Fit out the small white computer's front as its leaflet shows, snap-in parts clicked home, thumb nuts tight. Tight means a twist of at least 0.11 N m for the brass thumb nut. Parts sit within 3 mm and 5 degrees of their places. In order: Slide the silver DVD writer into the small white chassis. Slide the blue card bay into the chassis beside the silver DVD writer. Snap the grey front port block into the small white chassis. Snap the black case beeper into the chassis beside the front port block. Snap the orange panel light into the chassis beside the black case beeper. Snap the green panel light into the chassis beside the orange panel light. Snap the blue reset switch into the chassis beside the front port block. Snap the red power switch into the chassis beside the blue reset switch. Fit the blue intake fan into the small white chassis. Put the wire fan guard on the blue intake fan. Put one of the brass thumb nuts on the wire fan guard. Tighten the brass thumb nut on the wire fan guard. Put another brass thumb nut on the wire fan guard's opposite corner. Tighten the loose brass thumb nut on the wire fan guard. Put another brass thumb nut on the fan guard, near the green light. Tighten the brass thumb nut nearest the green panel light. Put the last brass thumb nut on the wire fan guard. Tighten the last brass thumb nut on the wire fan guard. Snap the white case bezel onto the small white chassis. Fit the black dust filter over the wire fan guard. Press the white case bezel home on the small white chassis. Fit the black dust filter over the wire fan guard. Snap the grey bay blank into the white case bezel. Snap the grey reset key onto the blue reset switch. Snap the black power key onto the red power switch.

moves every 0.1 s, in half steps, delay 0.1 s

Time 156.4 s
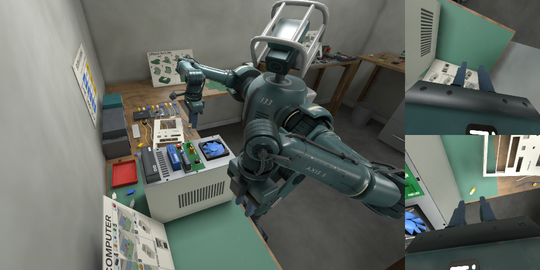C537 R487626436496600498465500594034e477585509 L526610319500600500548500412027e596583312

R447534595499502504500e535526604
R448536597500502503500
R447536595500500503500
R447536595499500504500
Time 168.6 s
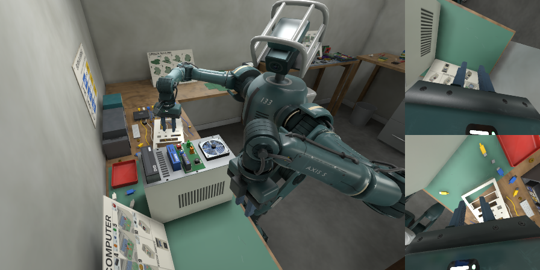C537 R459635436498600500400498507032e476592507 L526610319500600500548500412027e596582312

R415548571508434500500
R415546568509434503500
R415548568507432507500
R415546568507432510500
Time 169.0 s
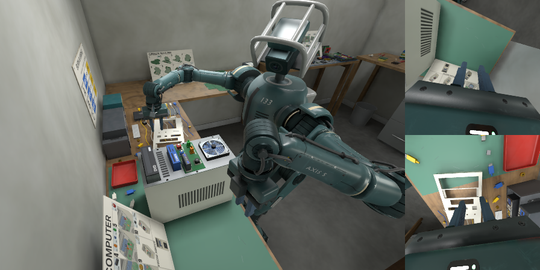C537 R442645451497600505408499461032e477597514 L526610319500600500548500412027e596582312

R415548568507432510500
R413546567506432508500
R413548567506432508500
R414546565507434510500
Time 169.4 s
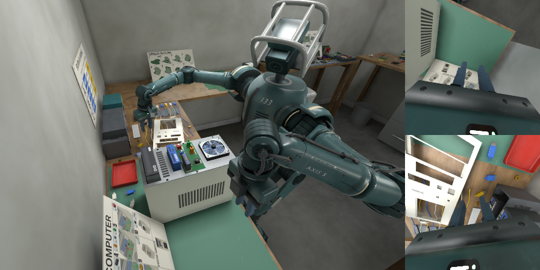C537 R424655466489599506437498423032e478600519 L526610319500600500548500412027e596582312

R420544562507434510500
R427542555506436508500
R445544541504454507500
R463548525502474504500
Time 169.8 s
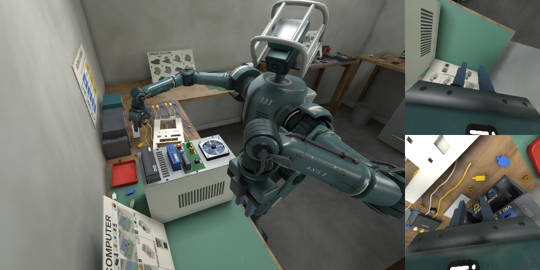C537 R408665478481598504477499403032e479604520 L526610319500600500548500412027e596582312

R482552511501490501500
R492548503
R497532500
hold
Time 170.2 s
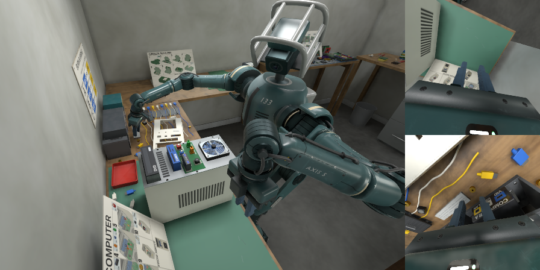C537 R404675481480598503484500401032e479609518 L526610319500600500548500412027e596582312

hold
hold
hold
R501526496
R504550493
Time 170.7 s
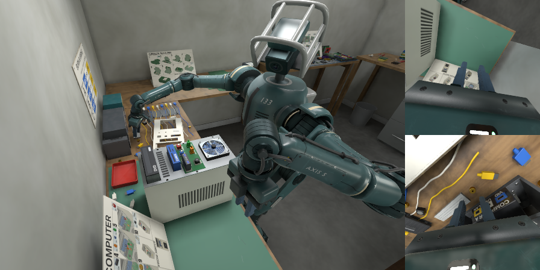C537 R404675481479598503484500401032e479609517 L526610319500600500548500412027e596582312

R504558493
R501544496
R500524500
hold
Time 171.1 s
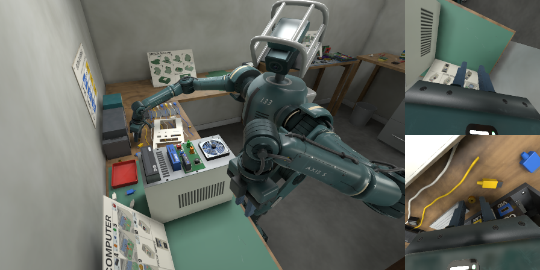C537 R405685480480598503484500401032e479614515 L526610319500600500548500412027e596582312

hold
R500500500500500500476
hold
hold
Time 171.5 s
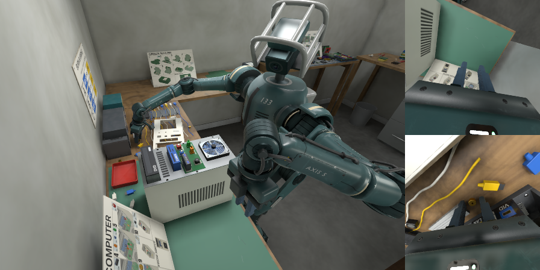C537 R405686480480598503484500401027e479614515 L526610319500600500548500412027e596582312

hold
hold
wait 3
R500464500
R501426499
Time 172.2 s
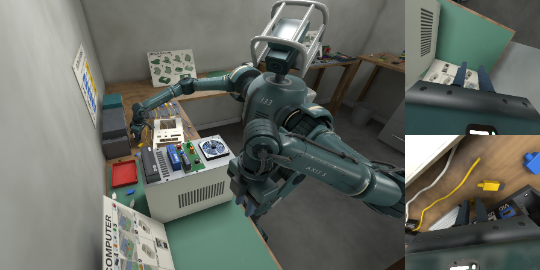C537 R405686480480598503484500401015e479614515 L526610319500600500548500412027e596582312

R508398491e501448523
R522396479500498500500
R542408458500484500500
R562428440500472500500
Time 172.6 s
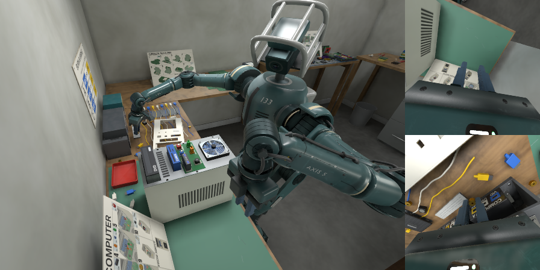C537 R407668478479598503484500401015e479605519 L526610319500600500548500412027e596582312

R571440430500468500500
R572444425500470497500
R574446424500470497500
R575448422501470499500
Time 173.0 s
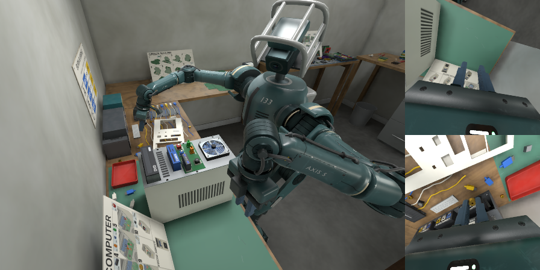C537 R420654464478598499505500400015e480600522 L526610319500600500548500412027e596582312

R577448424500470500500
R575446422499470499500
R575448425499470499500
R575448425500470500500e492468462
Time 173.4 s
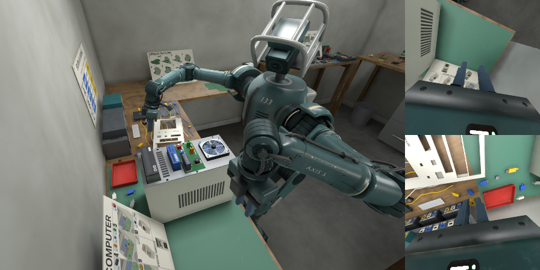C537 R436643448479598494526500403015e478596519 L526610319500600500548500412027e596582312

R575448425500470500500
R575446425501472499500
R577446424500472497500
R575446425500470500500
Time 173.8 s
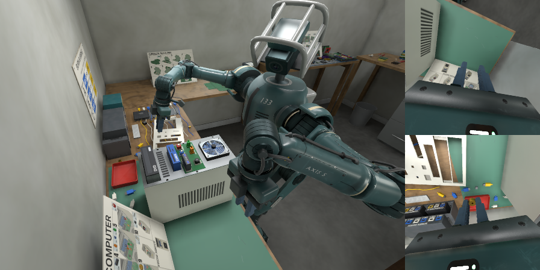C537 R451632432481598490546500411015e477589510 L526610319500600500548500412027e596582312

R575448425500470500500
R577448424500470500500
R575452422499466499500
R578456422499462499500
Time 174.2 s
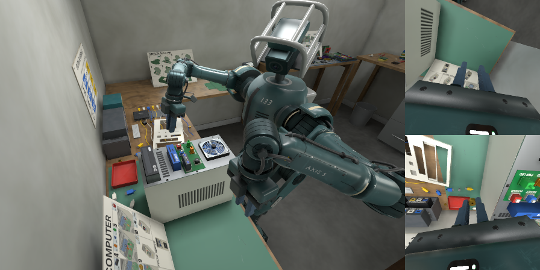C537 R467621417484598487564500423015e476583497 L526610319500600500548500412027e596582312

R581464419500468500500
R584472419500474500500
R583484417500476500500
R582492418499474499500
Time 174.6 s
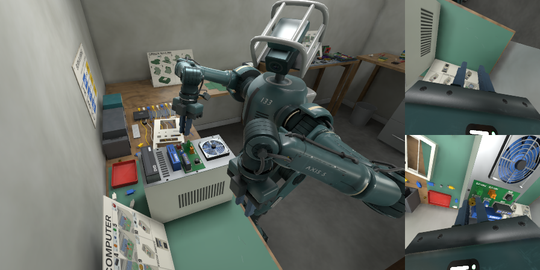C537 R484613400487598484580500440015e479578480 L526610319500600500548500412027e596582312

R582498421499472499500
R577504427499472501500
R553518449499482501500
R527532471
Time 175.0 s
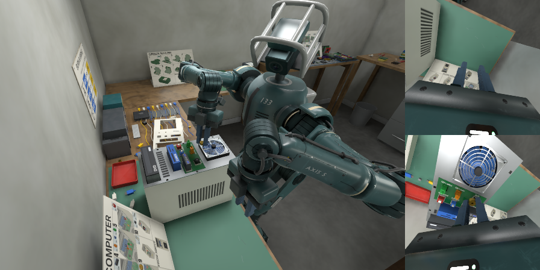C537 R500612383491598481590500456015e485577463 L526610319500600500548500412027e596582312

R508526491499498499500
hold
hold
hold
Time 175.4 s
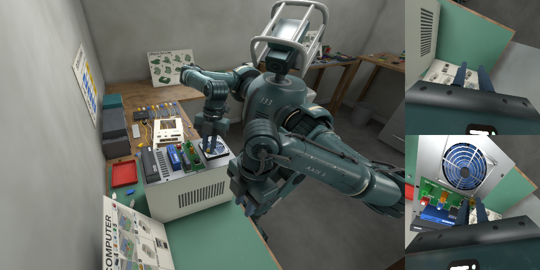C537 R504617380492598480592500460015e486579460 L526610319500600500548500412027e596582312

R499510499
R499520499
R500526500
R499522501
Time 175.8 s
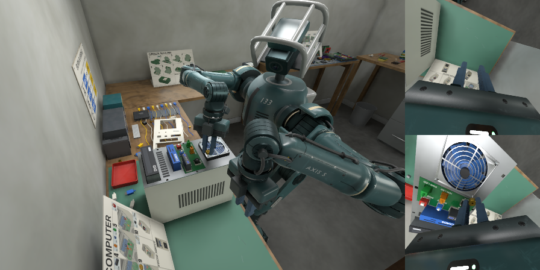C537 R504619379491598481592500460015e486580460 L526610319500600500548500412027e596582312

R500512500
hold
hold
R500500500
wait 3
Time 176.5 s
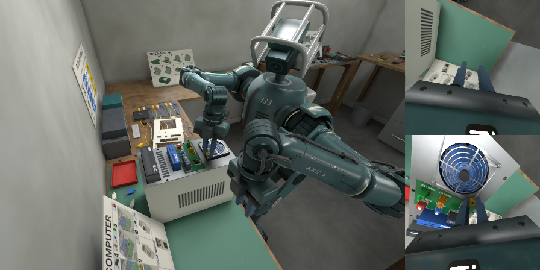C537 R504621380491598480592500460015e485581460 L526610319500600500548500412027e596582312

R500500500500500500510
R500500500500500500508
hold
hold
R500502500503500500500
